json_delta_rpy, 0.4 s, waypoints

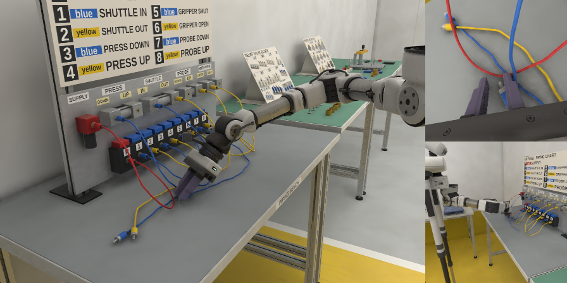R 783 174 26, 34 62 -71, 87 -48 0, 25. Base. Camera 231 880 488, 50 -80 -33, -85 -53 -3

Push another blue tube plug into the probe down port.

{"arm": {"position": {"x": -1.2, "y": -26.5, "z": -9.2}, "rotation": {"roll": 0.0, "pitch": -0.1, "yaw": -0.1}}, "base": {"forward": -0.2, "left": 0.1, "turn_left": 0.0}}
